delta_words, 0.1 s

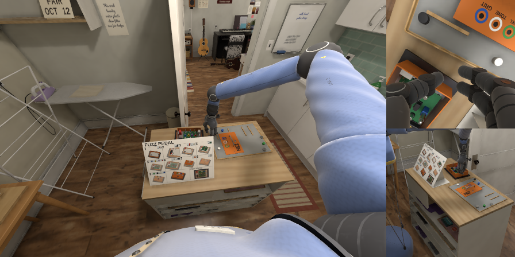R 122 759 662, -1 100 3, 53 3 -85, 23, tips 0 -23 177, 15 22 178, -15 21 178. Base. Camera 862, 0 73 68, 100 0 0

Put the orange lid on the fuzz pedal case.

R right 42 down 4 near 4 ccw 15 close 1t500500500i500500500m500500500 B500500500
